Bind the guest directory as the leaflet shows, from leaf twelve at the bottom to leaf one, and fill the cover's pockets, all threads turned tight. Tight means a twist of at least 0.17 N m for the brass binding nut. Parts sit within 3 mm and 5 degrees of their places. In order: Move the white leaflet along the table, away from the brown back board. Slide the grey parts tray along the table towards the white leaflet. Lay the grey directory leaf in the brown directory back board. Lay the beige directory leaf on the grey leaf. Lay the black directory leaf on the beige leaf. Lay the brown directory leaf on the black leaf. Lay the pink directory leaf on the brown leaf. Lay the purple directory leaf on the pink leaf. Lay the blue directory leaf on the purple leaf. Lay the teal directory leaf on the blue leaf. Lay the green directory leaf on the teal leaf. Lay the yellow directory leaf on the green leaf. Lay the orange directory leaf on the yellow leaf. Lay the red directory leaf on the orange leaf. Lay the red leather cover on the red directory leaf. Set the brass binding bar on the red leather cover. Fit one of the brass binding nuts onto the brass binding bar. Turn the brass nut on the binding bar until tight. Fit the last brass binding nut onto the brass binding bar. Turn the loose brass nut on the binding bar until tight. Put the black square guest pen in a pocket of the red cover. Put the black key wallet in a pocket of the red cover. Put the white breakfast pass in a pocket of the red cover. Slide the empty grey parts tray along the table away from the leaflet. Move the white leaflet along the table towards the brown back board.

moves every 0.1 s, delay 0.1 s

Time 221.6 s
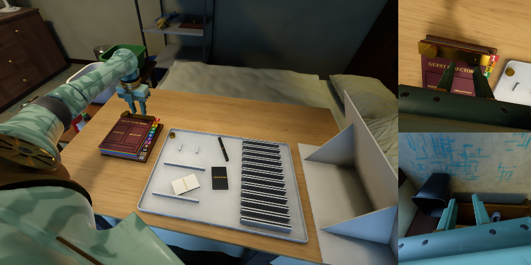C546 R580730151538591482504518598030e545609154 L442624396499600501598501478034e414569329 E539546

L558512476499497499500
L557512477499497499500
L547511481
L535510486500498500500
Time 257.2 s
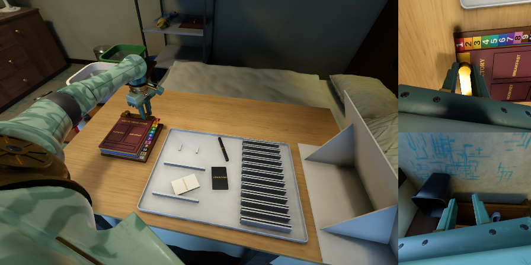C546 R580730151538591482504518598030e545609154 L445629399500600500450500414024e419568332 E539546

L500500500500545500500
L500500500500553500500
L500500500500557500500
L500500500500558500500
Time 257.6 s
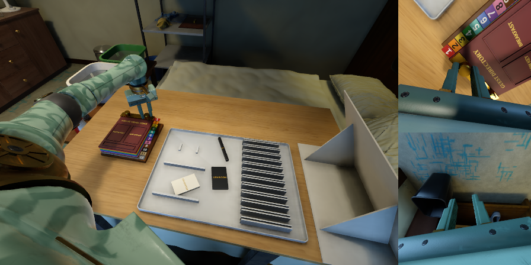C546 R580730151538591482504518598030e545609154 L445629399500600500403500475024e419569332 E539546

L500499500500558500500
L500499500500558500500
L500499500500558500500
L500499500499558500500
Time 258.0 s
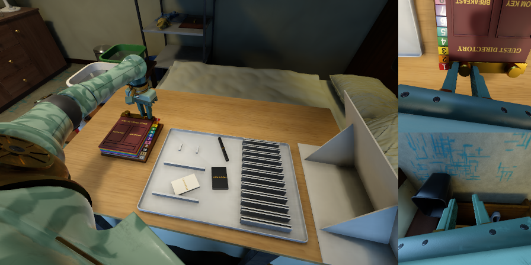C546 R580730151538591482504518598030e545609153 L445629399500600501412500547024e419570331 E539546

L500499500499558500500
L500499500500558500500
L500499500500559500500
L500499500500559500500
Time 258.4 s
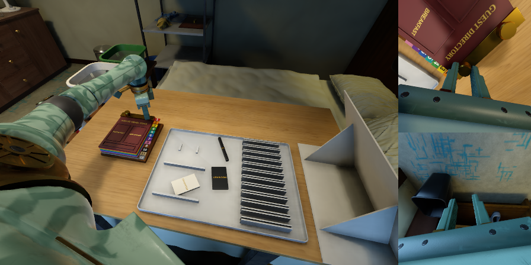C546 R580730151538591482504518598030e545609153 L445629399500600500478500598024e420570331 E539546

L500499500500558500500
L500499500500558500500
L500499500499558500500
L500499500499558500500
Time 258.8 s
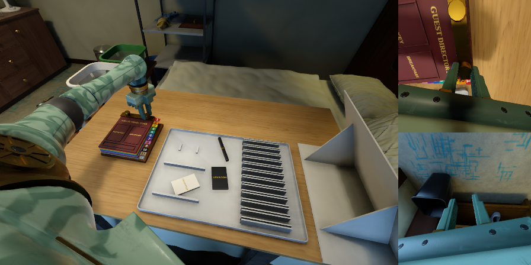C546 R580730151538591482504518598030e545609153 L445629399500600501559499580024e420571331 E539546

L500499500500558500500
L500499500500558500500
L500499500500559500500
L500499500500557500500
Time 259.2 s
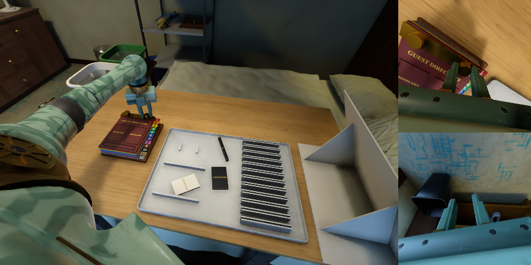C546 R580730151538591482504518598030e545609153 L445629399500600500600500508024e420572331 E539546

L500499500500545500500
L500499500500531500510
L500499500500517500500
hold
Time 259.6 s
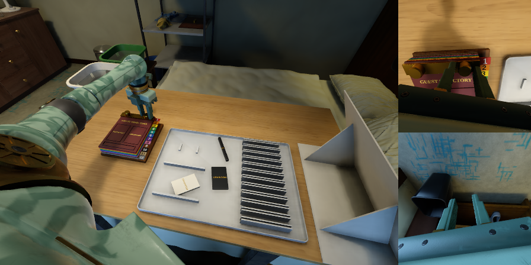C546 R580730151538591482504518598030e545609153 L445629399500600500587500452034e421572331 E539546

hold
hold
hold
L500500500500486500500
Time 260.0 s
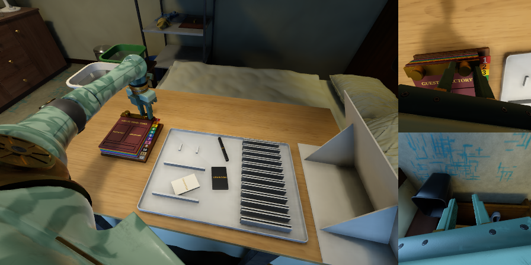C546 R580730151538591482504518598030e545609153 L445629399500600500586500450034e421572331 E539546

L500500499500470500500
L500500499500458500500
L500500500500451500500
L500499500500448500500
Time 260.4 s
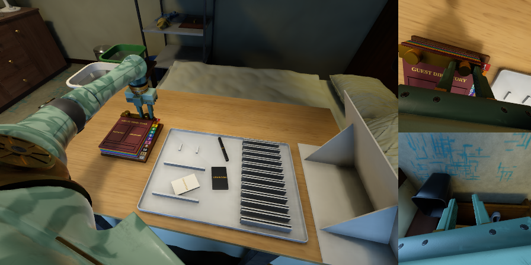C546 R580730151538591482504518598030e545609153 L445629399500600500600500494034e420572331 E539546

L500499500500449500500
L499500500501459500500
L500500500500471500466
L500500499500485500500
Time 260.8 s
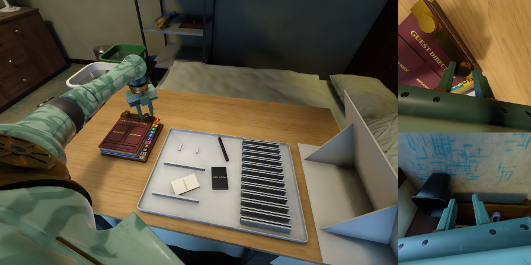C546 R580730151538591482504518598030e545609153 L445629399501600501582499557034e420571331 E539546

L500499500500495500500
hold
L500500500500502500500
L500500500500516500500
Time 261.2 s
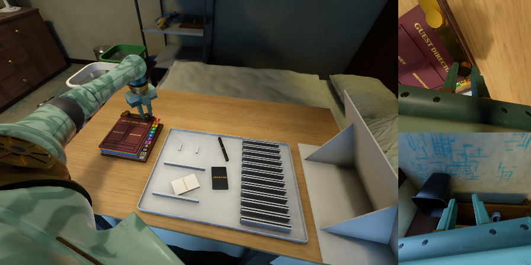C546 R580730151538591482504518598030e545609153 L445629399501600500577499564023e420571331 E539546

L500500499500531500500
L500500499500545500500
L500500499500552500500
L500499500500545500500
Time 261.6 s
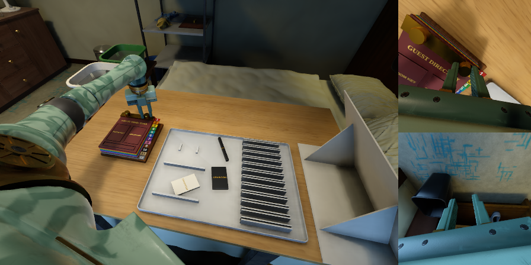C546 R580730151538591482504518598030e545609153 L445629399501600500600499510024e420572331 E539546

L500499500500533500509
L500499500500518500500
hold
hold
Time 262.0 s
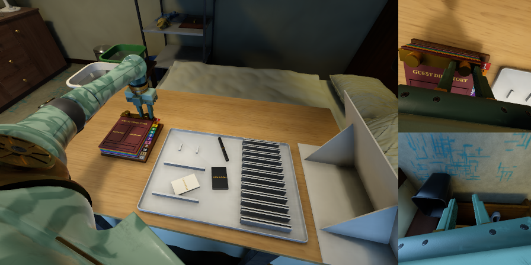C546 R580730151538591482504518598030e545609153 L445629399501600500598500479033e420572331 E539546

hold
hold
L500500500500489500500
L500500500500476500500
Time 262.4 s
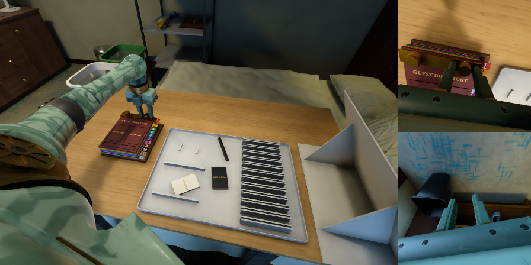C546 R580730151538591482504518598030e545609153 L445629399501600500599500485033e420572331 E539546

L500500500500466500500
L500500500500462500500
L500499500500467500500
L500499500500476500466
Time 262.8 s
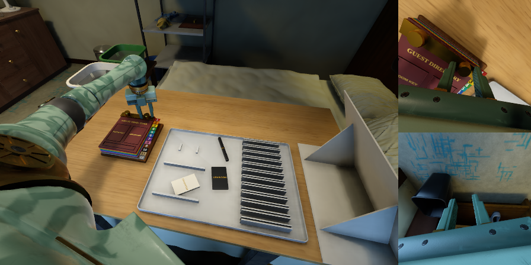C546 R580730151538591482504518598030e545609153 L445629399501600500594499534033e420571331 E539546

L500500500500488500500
L500500499500496500500
hold
L500500500500503500500
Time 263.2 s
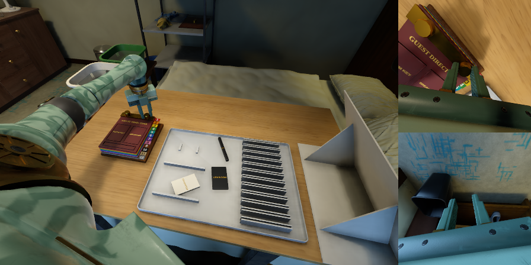C546 R580730151538591482504518598030e545609153 L445629399501600500590500544023e420571331 E539546

L500500500500516500500
L500500500500531500500
L500500500500545500500
L500500499500552500500
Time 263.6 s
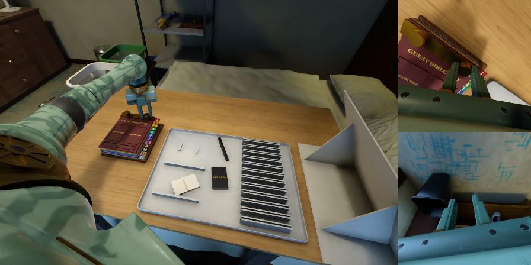C546 R580730151538591482504518598030e545609153 L445629399500600500599499515024e420571331 E539546

L500500499500545500500
L500500500500533500510
L500500500500518500510
hold
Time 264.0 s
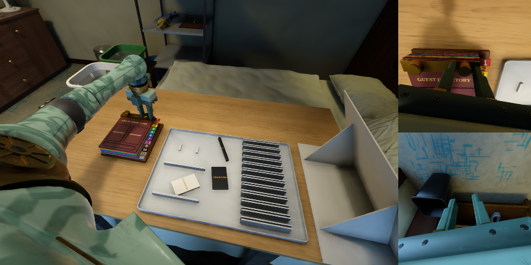C546 R580730151538591482504518598030e545609153 L445630399501600500591500458035e420572331 E539546

hold
hold
L500499500
hold
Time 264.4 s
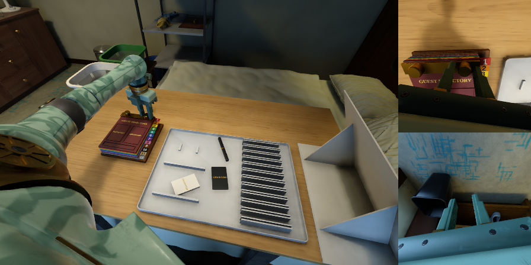C546 R580730151538591482504518598030e545609153 L445630399501600500590500456034e420572331 E539546

hold
hold
L500491500
L502483499
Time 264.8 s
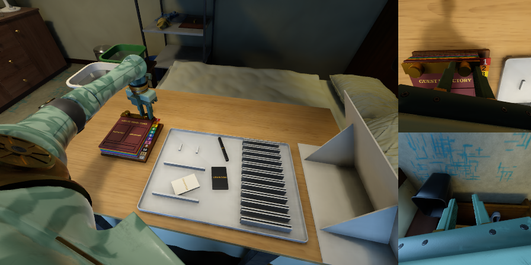C546 R580730151538591482504518598030e545609153 L445629399501600500590500457034e420572331 E539546

L513480494500497500500
L528485487500493500500
L542494481500490500500
L552504477499488500500
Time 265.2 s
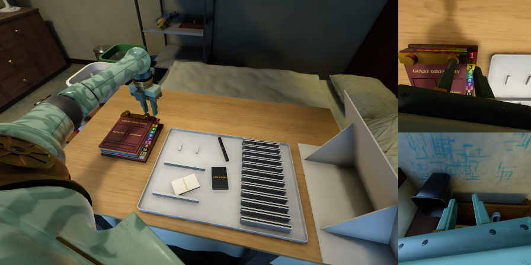C546 R580730151538591482504518598030e545609153 L453622396500600501593500463034e419570331 E539546

L557509475499487500500
L559509475500487500494e525516503
L558509475500487500500e528517502
L557509475500487499500
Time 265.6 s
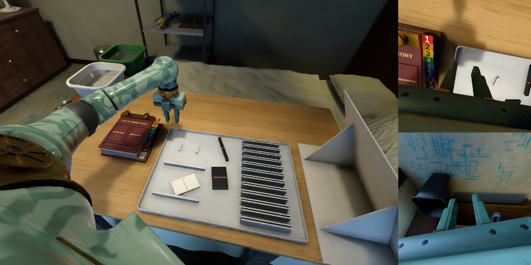C546 R580730151538591482504518598030e545609153 L477625385500600500598500481028e426575332 E539546

L557509475500487499500
L558509475499486500500
L558509475499486500500
L556508475500487499500
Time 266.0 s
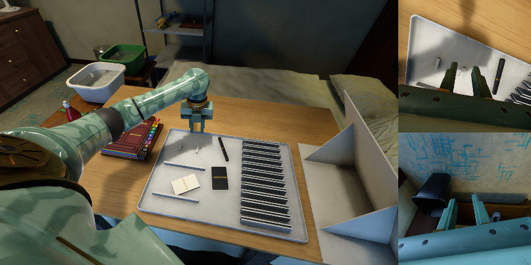C546 R580730151538591482504518598030e545609153 L505630374500600499600500503028e445581333 E539546

L550507478501489499500
L542506482500491500500
L530504487500493500500
L518502492500495499500
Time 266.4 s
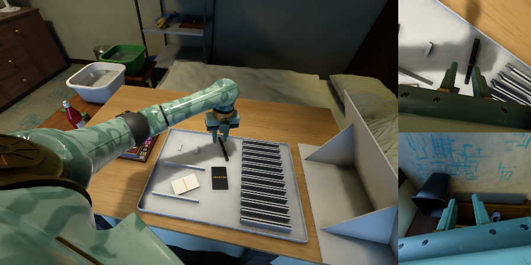C546 R580730151538591482504518598030e545609153 L522633366500600499599500516028e457583332 E539546

L507501496
L502500498
hold
hold
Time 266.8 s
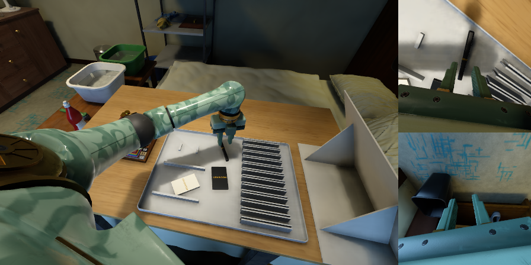C546 R580730151538591482504518598030e545609153 L525633365501600500598499520028e460584332 E539546

L500510500
L500520499
L500522499
L500518500
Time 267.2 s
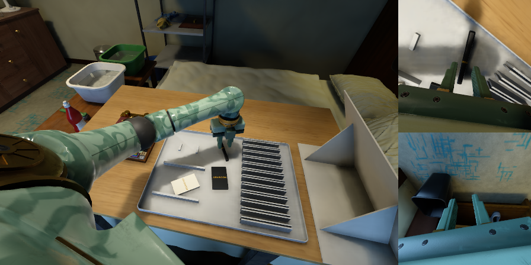C546 R580730151538591482504518598030e545609153 L525640364501600499598500520028e461586330 E539546

L500512500
L500506499500500500472
hold
L499500500
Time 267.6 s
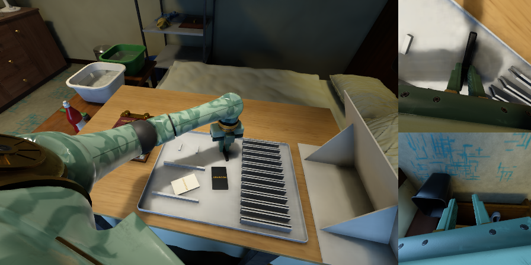C546 R580730151538591482504518598030e545609153 L525643364501600499598500519011e462587329 E539546

hold
hold
hold
L500492500
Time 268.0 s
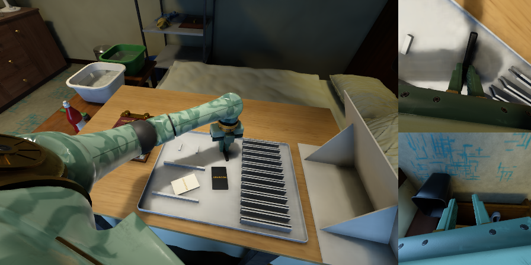C546 R580730151538591482504518598030e545609153 L525643364501600499598499519011e461587329 E539546

L498484500
L490477500501497500500e487497503
L478477498501492499500
L461483498501486498500
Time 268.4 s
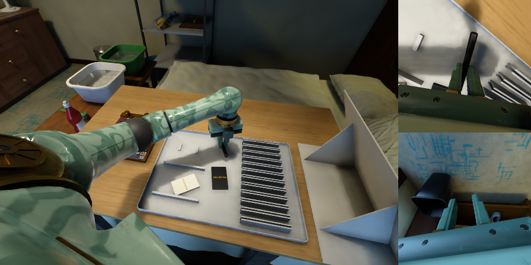C546 R579730151538591482504518598030e545609153 L522636364501600501597499523011e459586330 E539546

L448490498501482498500
L442494497501480498500
L441495497501480498500
L441494496500480498500
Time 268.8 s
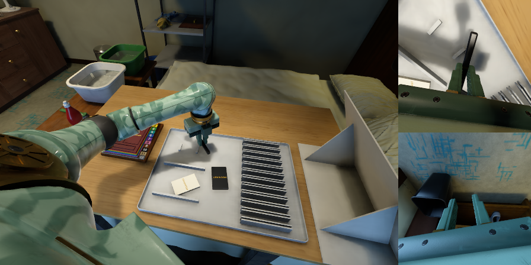C546 R580730151538591482504517598030e545609153 L498631363505600505586494550011e430582329 E539546

L440494497501480498500
L440495497501479498500
L441495497501479497500e446459483
L443494497501480497500
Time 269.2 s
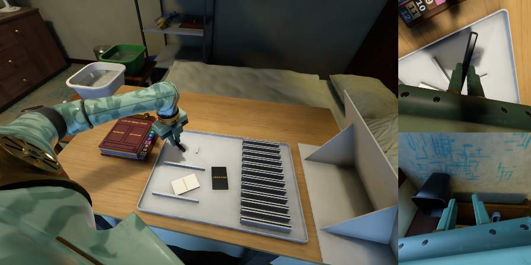C546 R580730151538591482504517598030e545609153 L473629362507599508567489574011e406568323 E539546

L446494497501482498500
L451495497501483499500e485403502
L453495498501484498500e502405503
L450493498501483498500
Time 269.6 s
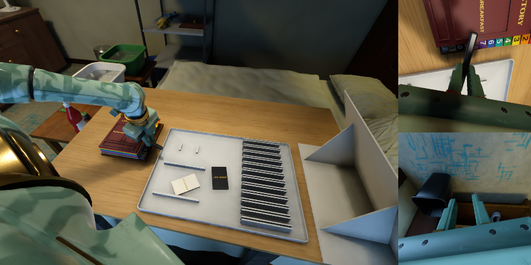C546 R580730151538591482504517598030e546609153 L454628361507599512548486586011e397542322 E539546

L444492498501481497500
L446495498501481498500
L458501499501485499500
L474506499501491499500
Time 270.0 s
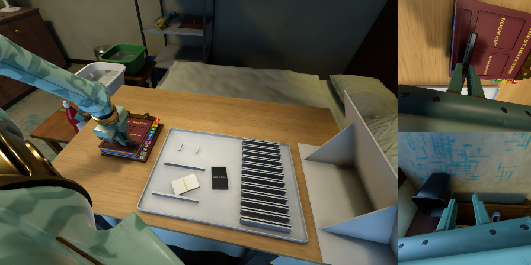C546 R580730151538591482504517598030e545609154 L432626361507599516524483596011e399516318 E539546

L489507500
L498506500
L500504499
hold
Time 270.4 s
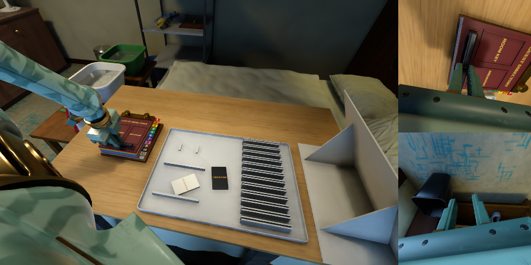C546 R580730151538591482504518598030e545609153 L427628361507598517519482597011e398515317 E539546

hold
L501499500
L502499501
L501501501
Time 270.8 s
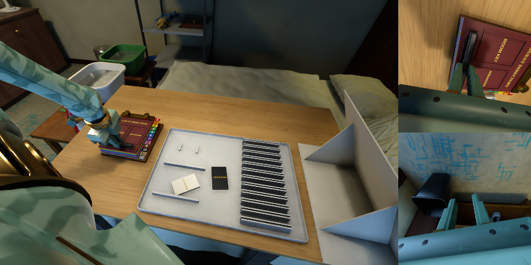C546 R580730151538591482504518598030e545609153 L427628361507598517519482597011e398515318 E539546

L500502500
L497502498
L496501497
hold
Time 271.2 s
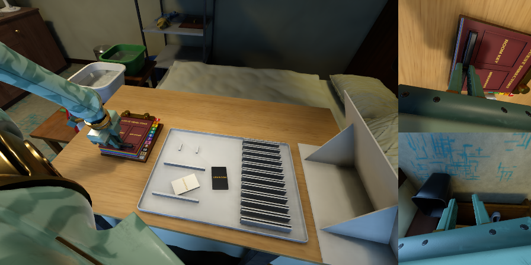C546 R580730151538591482504518598030e545609153 L427629360507598517519482597011e398516318 E539546

L500501501500500501510
L500501501500500501506
hold
hold
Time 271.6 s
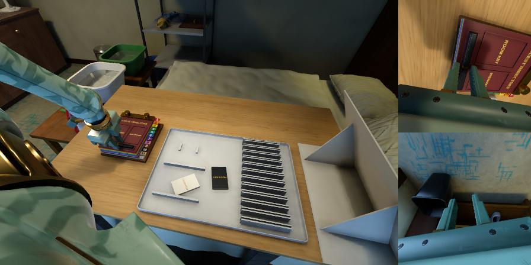C546 R580730151538591482504518598030e545609153 L427630360506598517519482597021e398516318 E539546

hold
hold
hold
hold
